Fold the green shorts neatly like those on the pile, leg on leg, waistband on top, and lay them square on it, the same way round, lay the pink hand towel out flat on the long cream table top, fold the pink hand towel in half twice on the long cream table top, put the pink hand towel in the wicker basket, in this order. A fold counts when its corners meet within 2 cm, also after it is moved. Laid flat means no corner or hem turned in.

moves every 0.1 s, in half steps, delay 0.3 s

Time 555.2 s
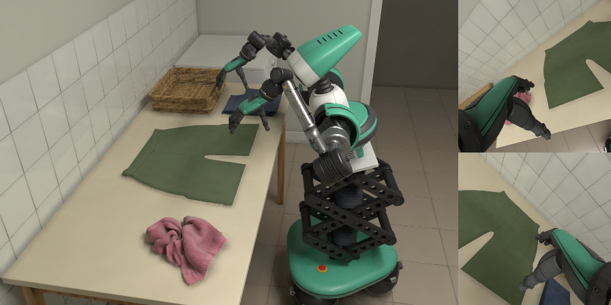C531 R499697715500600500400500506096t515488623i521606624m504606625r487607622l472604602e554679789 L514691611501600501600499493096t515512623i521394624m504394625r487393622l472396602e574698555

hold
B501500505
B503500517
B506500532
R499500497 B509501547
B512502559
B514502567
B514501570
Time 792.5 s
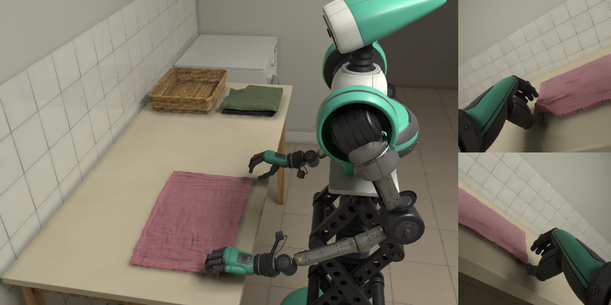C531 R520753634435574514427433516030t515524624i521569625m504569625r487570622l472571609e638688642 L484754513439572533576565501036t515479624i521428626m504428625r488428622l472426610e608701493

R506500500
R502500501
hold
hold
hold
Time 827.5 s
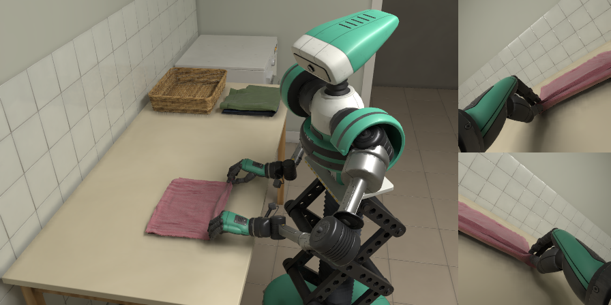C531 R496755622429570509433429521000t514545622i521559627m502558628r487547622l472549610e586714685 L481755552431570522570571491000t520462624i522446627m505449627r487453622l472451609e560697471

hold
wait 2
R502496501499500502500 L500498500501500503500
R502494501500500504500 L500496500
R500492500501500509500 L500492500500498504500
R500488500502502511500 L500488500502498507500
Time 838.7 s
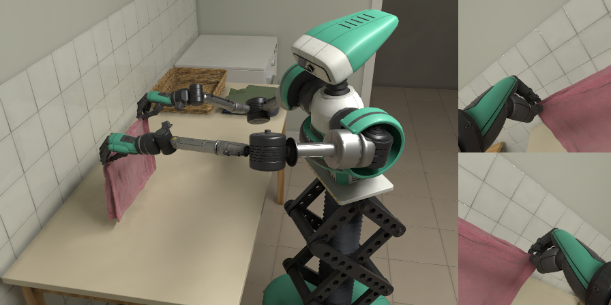C531 R417691639438578506425438522000t515545622i523558627m502558627r487547622l472549610e524709679 L402691569440578520577562489000t520463624i522446627m505449627r487453622l472451609e522657512

R536518494500502504500 L535518492500502504500e512514462
R537516493502502507500 L537516493500500506500e515524461
R538516491502500507500 L537514493502498507500e517526461
R539512493502500507500 L537512493502500507500
R539510493502500507500 L540512491502500507500
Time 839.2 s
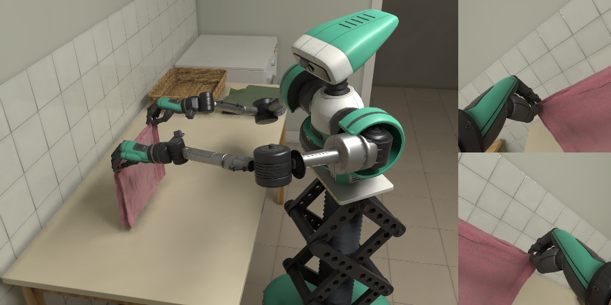C531 R426697637435576507427435522000t515545622i523558627m502558627r487547622l472549610e532712682 L411697567438575520575565489000t520463624i522446627m505449627r487453622l472451609e525662501

R540508491500502504500 L540508491502500507500
R540510491500502504500 L540510491502500505500
R537510493502500505500 L537510493502500505500
R537512493502500505500e531502509 L537512493500500506500e518512475
R537512493500502506500e531502508 L537512493500500506500
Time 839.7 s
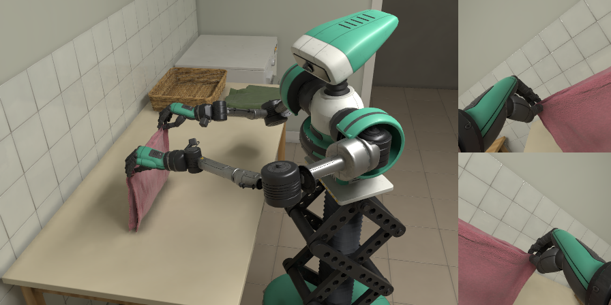C531 R436700635430571508431430521000t515545622i523558627m502558627r487547622l472549610e541715684 L421700565433571521571570491000t520462624i522446627m505449627r487453622l472451609e529669491

R537514493500502504500 L537514493502500505500
R537516493502500505500 L537516493502500505500
R537518493 L536518490500500504500
R535520492500500504500 L535518492500500504500
R534520494 L534522494
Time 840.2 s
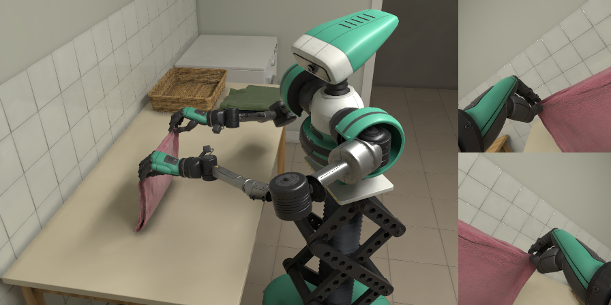C531 R446703633427567509435427521000t515545622i523558627m502558627r487547622l472549610e550716686 L431703563429567522567574492000t520462624i522446627m505449627r487453622l472451609e535673485

R533522493501500503500 L533522493500500504500
R533522493501500503500 L533522493e516514487
R531524492500502504500 L533524493501500503500e515512489
R530526494500502504500 L530524494500500504500e515514489
R528526493 L530524494
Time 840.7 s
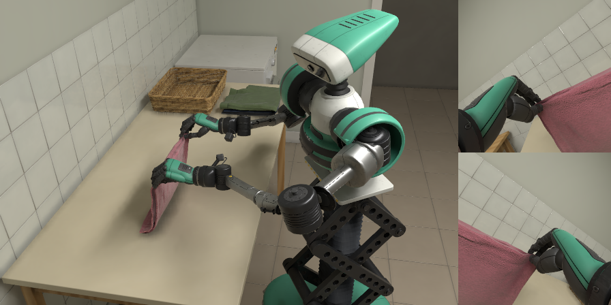C531 R455709631424564510438424520000t515545622i523558627m502558627r487547622l472549610e560718686 L440708561426564522564577493000t520462624i522446627m505449627r487453622l472451609e540679479

R530526494501500503500e524496505 L532526495501500503500
R530524494502500505500e524492505 L531524492500500504500
R533526493e526494504 L531526492
R533524493501500503500e527494502 L530524494500500504500
R532524495501500503500e525494501 L530528494
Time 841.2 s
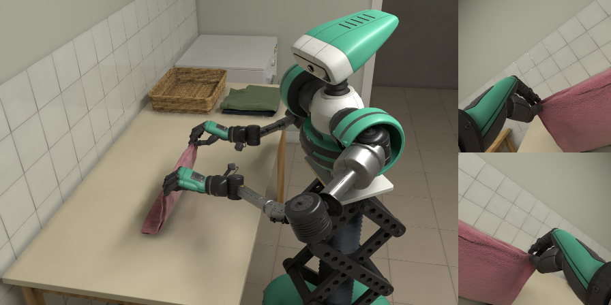C531 R463715629422562511441422520000t515545622i523558627m502558627r487547622l472549610e568718686 L449715559424562522562578493000t520462624i522446627m505449627r487453622l472451609e544683476

R532524495e523494500 L530526494500500504500
R530526494499500502500e521496501 L530528494
R528526493e519496501 L528526493500500500500
R527528495e518496498 L527526495
R527528495501500498500e518496498 L527528495
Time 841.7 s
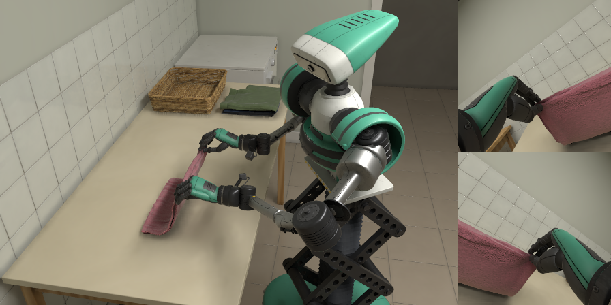C531 R472722627420559511443420519000t515545622i523558627m502558627r487547622l472549610e575716687 L457722557422559522559580494000t520462624i522445627m505449627r487453622l472451609e549688474

R527528495e515496499 L528530493501500498500
R527528495499500497500e513494499 L526528493
R527530495 L526528495
R526528495 L526528495498500499500
R526528495501500498500 L527530495499500497500
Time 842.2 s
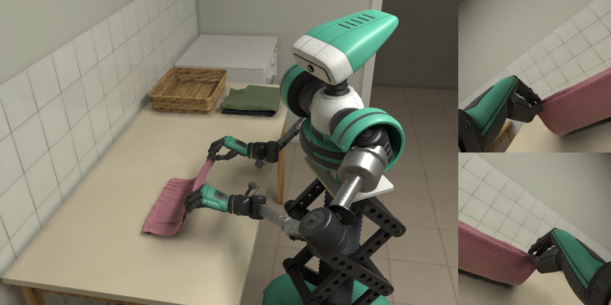C531 R479730625420559511443420519000t515545622i523558627m502558627r487547622l472549610e579715687 L464730556423559522560580494000t520462624i522445627m505449627r487453622l472451609e553691472

R526528495 L526528495
R526528495 L526530495
R526530495499500497500 L526530495499500497500
R528530493 L526528495
R527528495500500496500 L526528493499500497500e508502496
